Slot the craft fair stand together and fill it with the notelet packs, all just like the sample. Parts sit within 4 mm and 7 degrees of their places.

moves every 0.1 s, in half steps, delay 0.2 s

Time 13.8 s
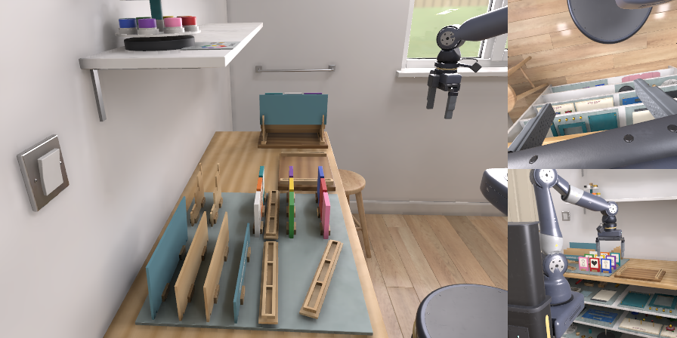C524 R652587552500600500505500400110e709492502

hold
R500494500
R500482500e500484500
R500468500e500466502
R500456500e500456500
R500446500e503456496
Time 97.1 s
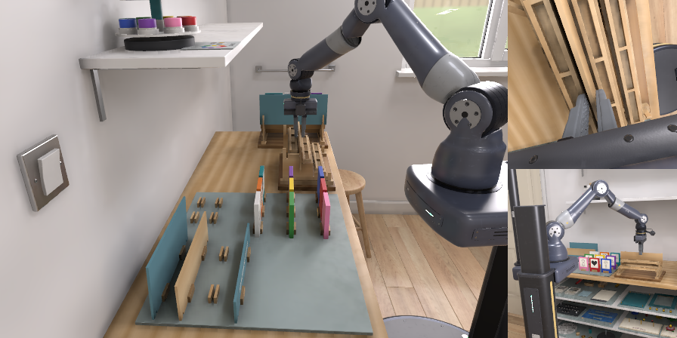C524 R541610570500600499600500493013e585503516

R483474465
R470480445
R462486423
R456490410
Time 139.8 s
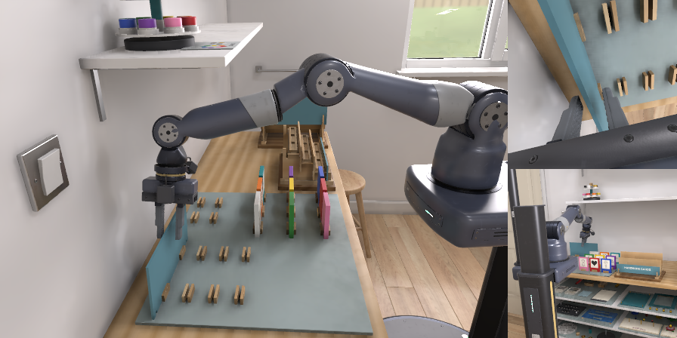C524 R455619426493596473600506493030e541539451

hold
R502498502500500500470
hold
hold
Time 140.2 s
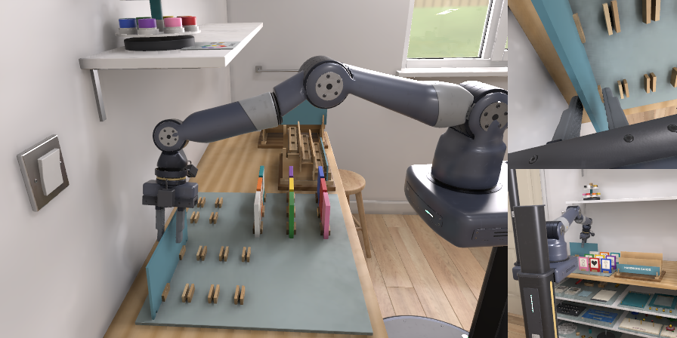C524 R455621426493596473600506493030e540540451

hold
hold
R502496500
hold
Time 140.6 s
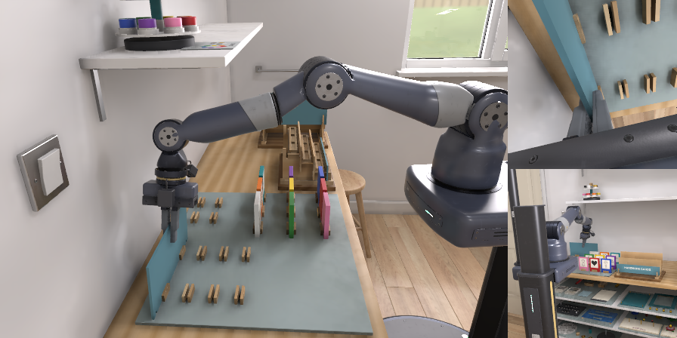C524 R455621426493596473600505493005e540540451

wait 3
R504496503
R503496505
hold
hold
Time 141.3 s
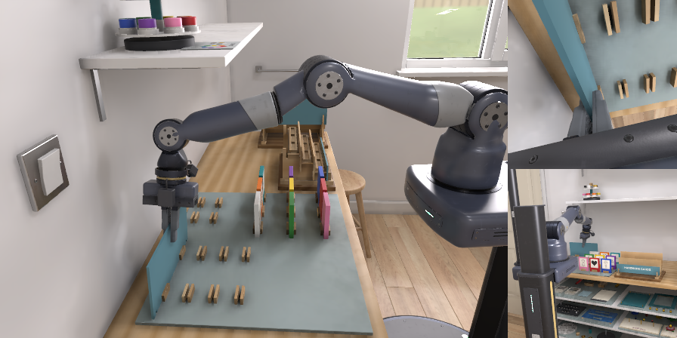C524 R456620426493596473600506493004e540539451

hold
R502490500
R502480500
R502472500
R504468501
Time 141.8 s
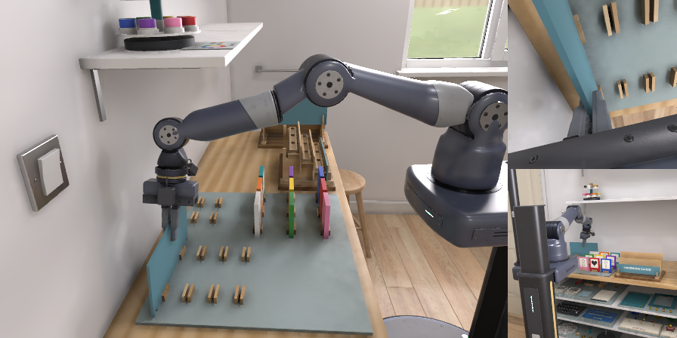C524 R456619426493596473600506493004e541539451

R508466499
R515466496
R535466485
R560468477
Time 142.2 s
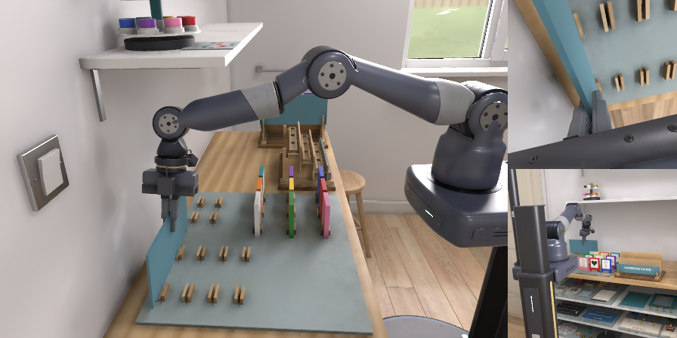C524 R456613426493596473600506493004e542535451

R582468468
R596470467500500498500
R604470468
R608472472
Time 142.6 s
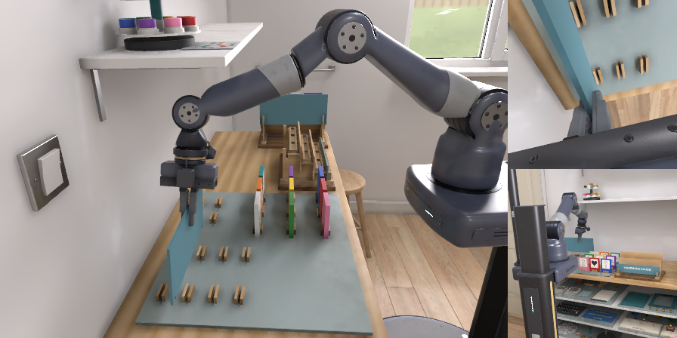C524 R470607421492596473600506493004e549517449

R608474485
R607474501
R601474526
R593474551
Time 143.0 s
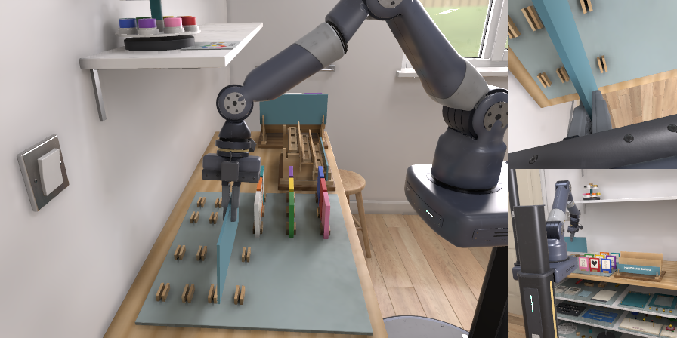C524 R493601416493596474600506492004e563498446

R578474573499500496500
R563474591
R547476601
R538476603
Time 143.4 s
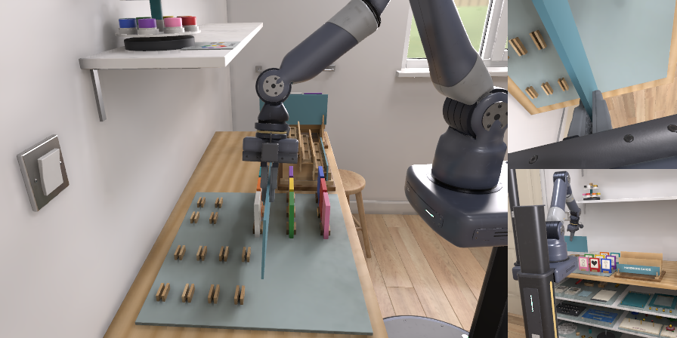C524 R511596428494596473600504493004e577485452

R532476604
R526476607502500498500
R521476611
R519478608500500498500
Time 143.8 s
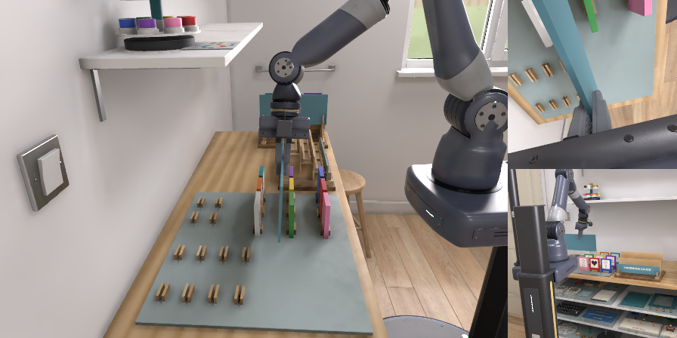C524 R519591451494596473600504493004e585479462

R517478610
R517480612
R515480610500500498500
R513482607
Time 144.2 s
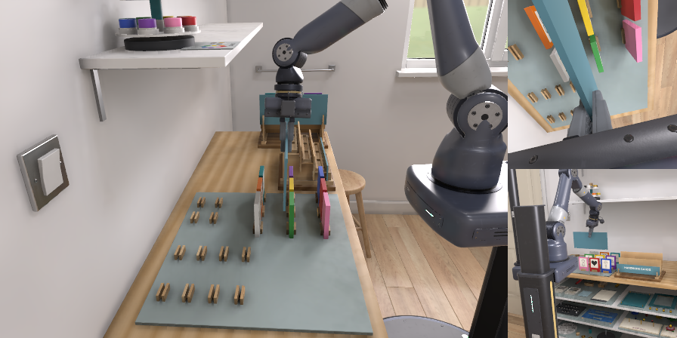C524 R523586474495596473600503493004e590478471

R513484607
R513484607
R513484609
R511486609500500498500
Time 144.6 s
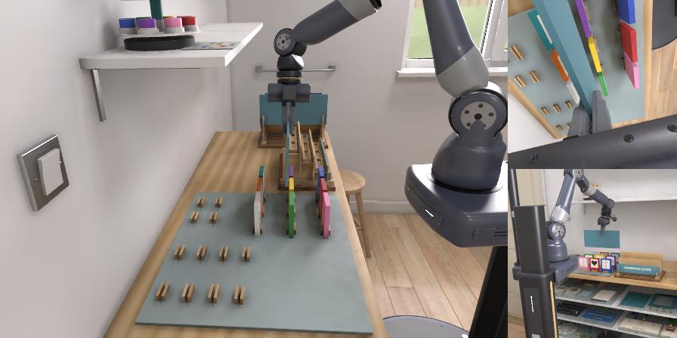C524 R525582498496596473600502493004e590479480

R511490609
R511492607
R511492607
R512494605502500498500
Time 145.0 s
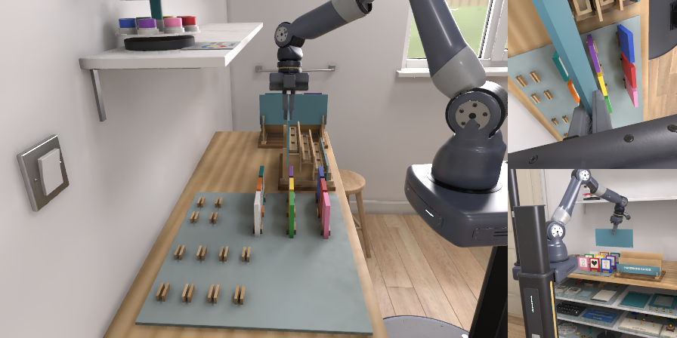C524 R527580522497596473600502493004e589483491

R512498605
R510502605
R509506607500500500500
R510508603
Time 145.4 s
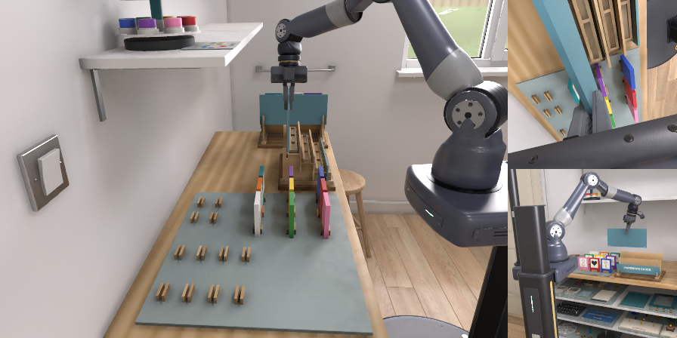C524 R529579545497596473600501493004e587491503

R510512591
R507518572
R505524543
R503526521
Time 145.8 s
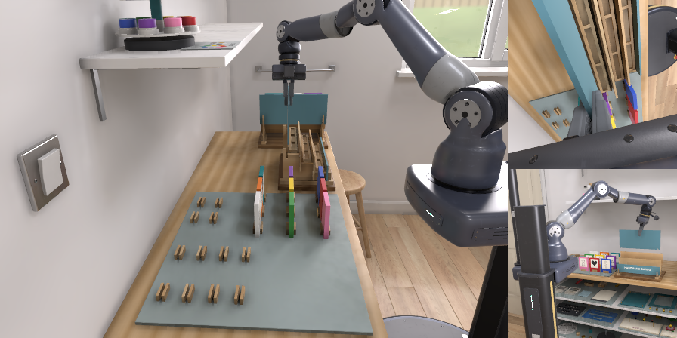C524 R531582567498596473600501493004e584504517

R501524506
R500522500
R503512496
hold
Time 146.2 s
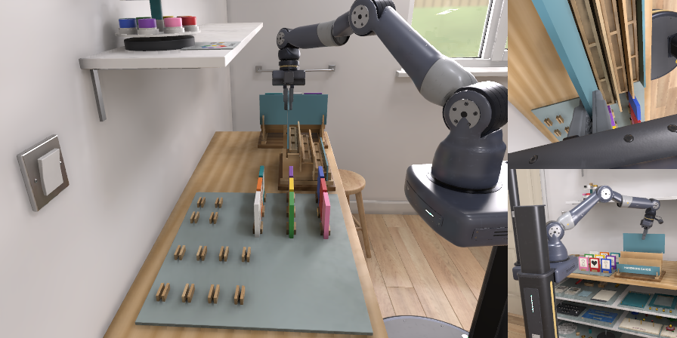C524 R531588572497596473600501493004e583511522

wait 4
R500498498
R499498496
hold
hold
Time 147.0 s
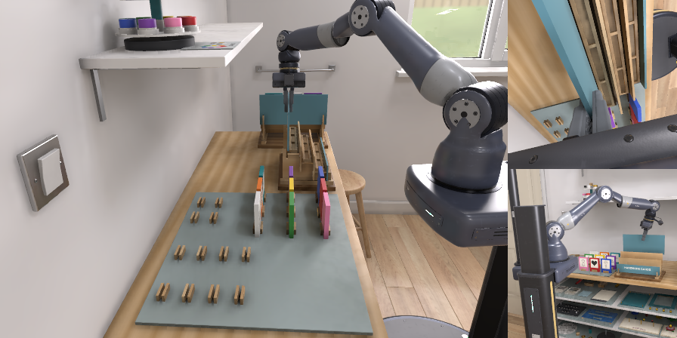C524 R531589571497596473600501493004e583511522

R502498498
hold
R500500498
R499504496
R497506495
R499508496
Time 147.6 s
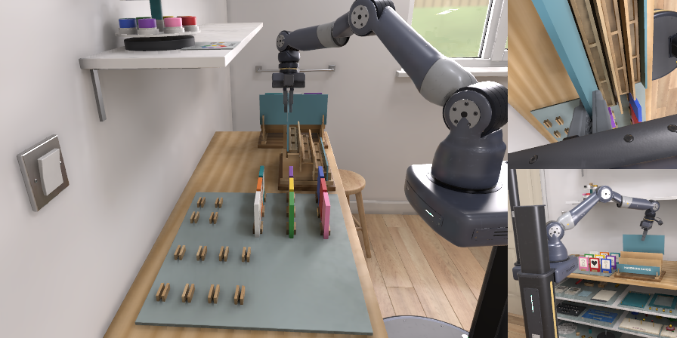C524 R531589571497596473600501493004e583511522

R500508498
R502508498
R502508500
R502510500
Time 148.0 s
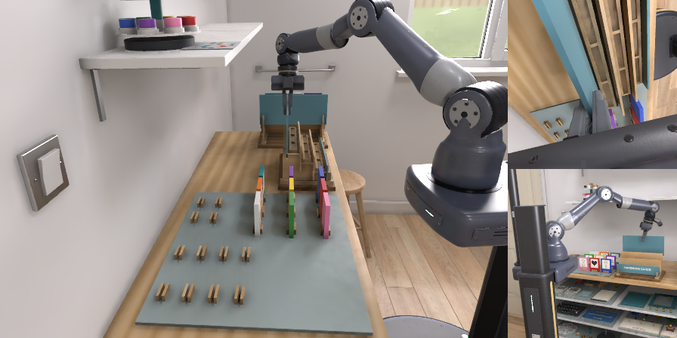C524 R530591570498596473600501493004e582512522

R502516498500500498500
R500520498
R500516498
R502510500
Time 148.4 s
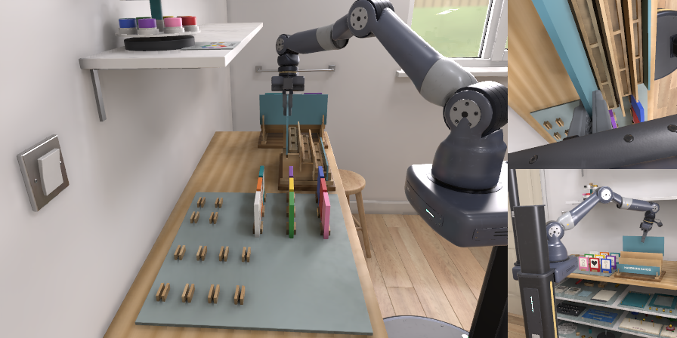C524 R530592570497596473600501493004e582513522

R502508500
R502510498
R502510498
R502510498
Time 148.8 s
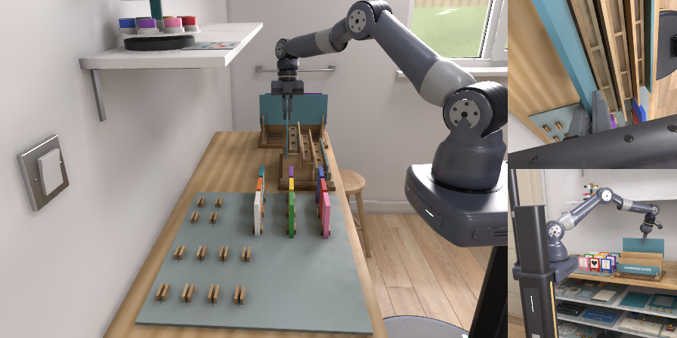C524 R530595571498596473600500493004e581514523

R502510500
R502512498
R502514498
R502510498
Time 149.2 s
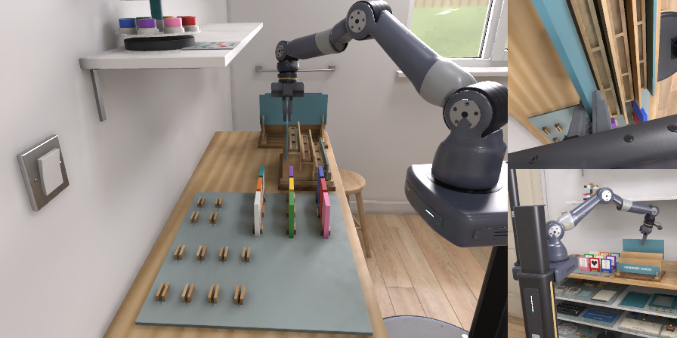C524 R530597570498597474600500493004e581514523

R503510496
hold
hold
R503510496
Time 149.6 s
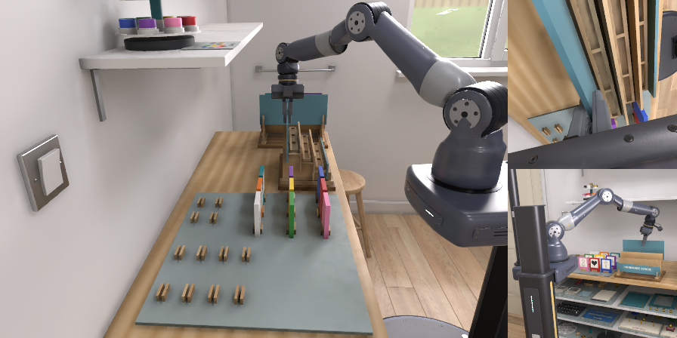C524 R530598571498596473600500493004e581515523

R503512496
R505514497
R505516497
R503518496
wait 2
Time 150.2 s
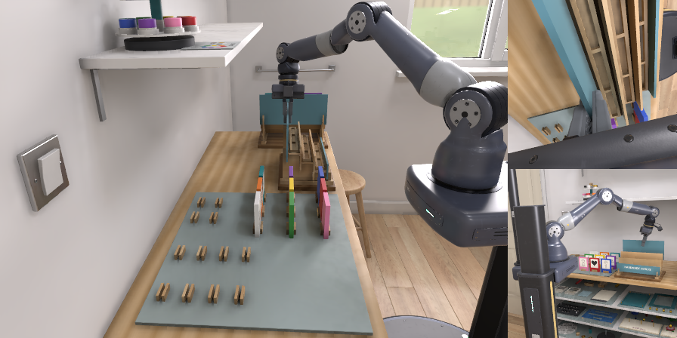C524 R530598571497596473600501493004e581515523

R503510496
R500504498501500496510
R500502498501500496509
hold
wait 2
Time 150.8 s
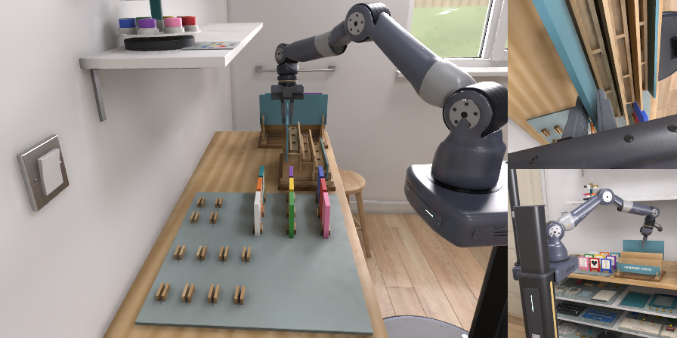C524 R530599571499596473600499493013e581515523

hold
R502476498
R502454498
R500440500
R500438498
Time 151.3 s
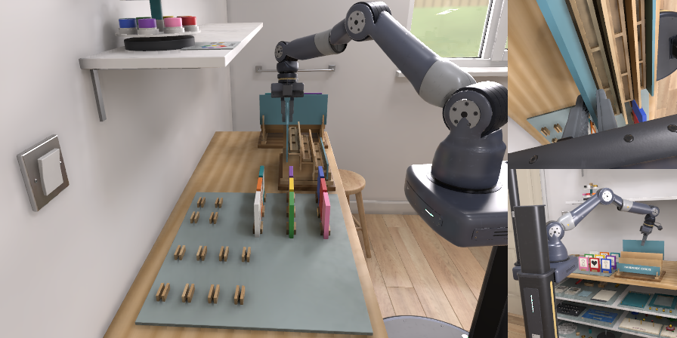C524 R530596571499596473600499493013e581514523

R505448495
R509460491500500500487
R519478483504500501500
R529494472506500501500
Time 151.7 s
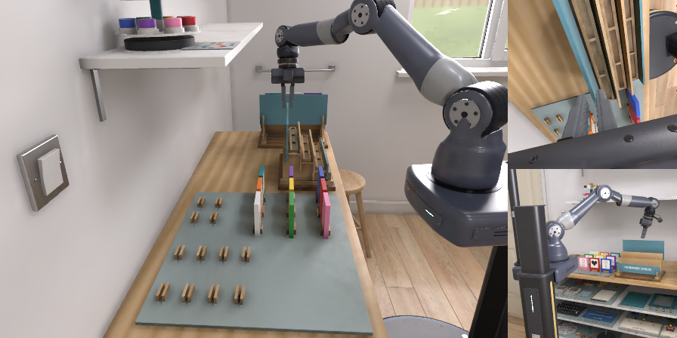C524 R531584570499596474600499493013e583510521

R541510460510500500500
R550526455512500500500
R552540452512500500500
R552552454512500498500
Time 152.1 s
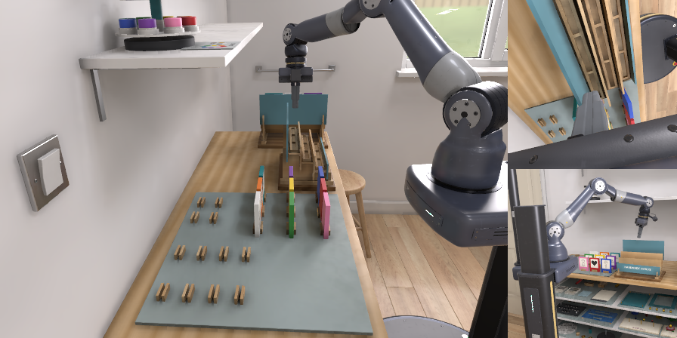C524 R538584564498598479600500492000e587500515

R552562452514500498500
R552572452514500498500
R552574454512498498500
R550574453512498500500
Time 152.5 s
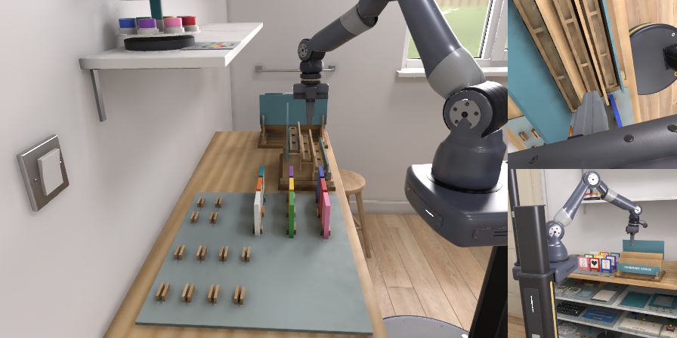C524 R549597554499599489600500492000e593490507

R543570458512500500500
R536564467508500499500
R522552479504500499500
R512538490
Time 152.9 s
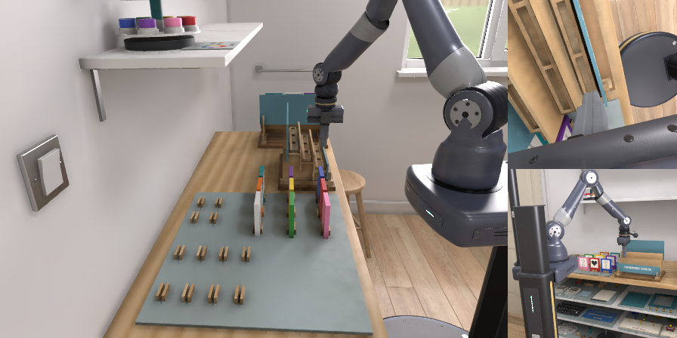C524 R559613545499600498600500493000e594488505

R505518497
hold
hold
hold
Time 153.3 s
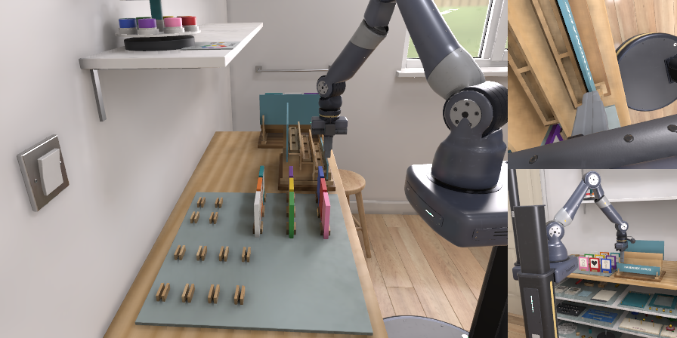C524 R562620543500600499600500493000e592491507

hold
hold
R500500500
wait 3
R500502500
R500506498500500502500
R500508498
R500510498
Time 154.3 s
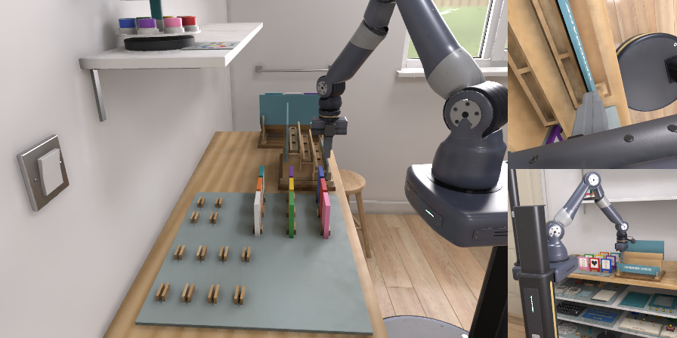C524 R561620543500600499600500493000e591491507

R500510500
R500510498
R502508498
R502508498
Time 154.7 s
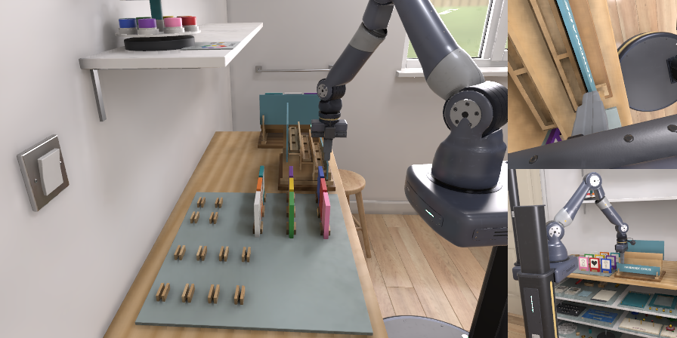C524 R561622543499600499600501493000e591492508

hold
R502504498
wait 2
R502492498
R500482498
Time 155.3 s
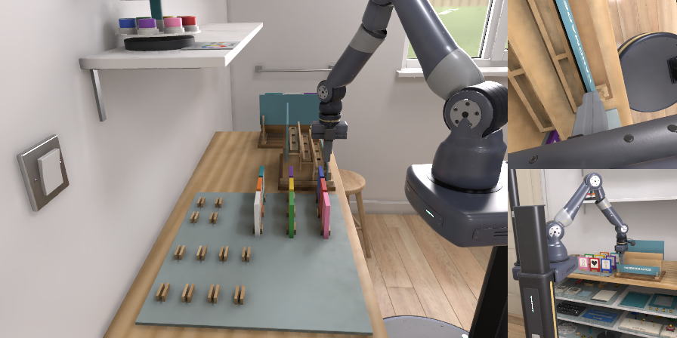C524 R561623543499600499600501493000e590493509

R496478499
R492482501
R481494503
R473506502
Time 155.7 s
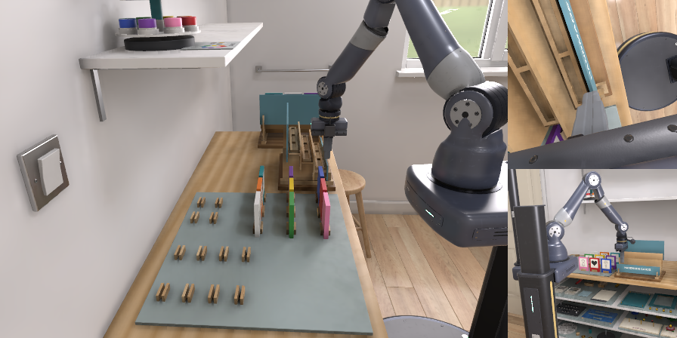C524 R561620543499600499600501493000e591491507

R478520501
R488524502
R494518501
hold
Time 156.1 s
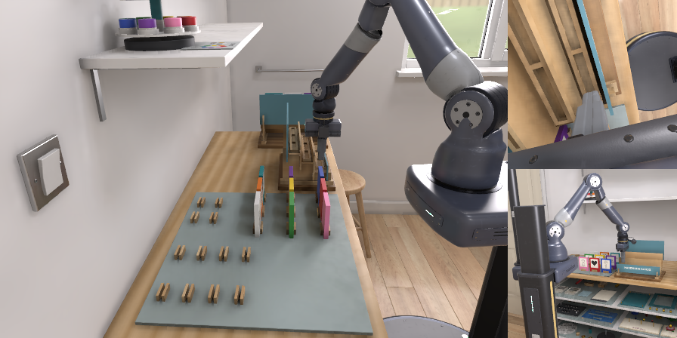C524 R556623543499600499600501493000e589493508

hold
hold
R502500498
R502506498
R502510498
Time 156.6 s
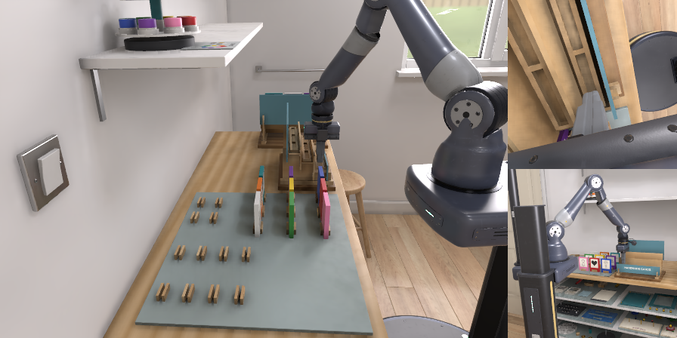C524 R556624544499600499600501493000e587495509

R502510500
R500508500
R500508498
R502508498
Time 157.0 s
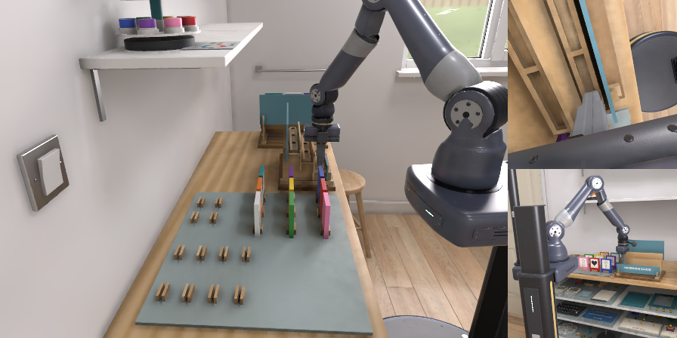C524 R556626544499600499600501493000e587496510

R502508498
R502506498
hold
hold
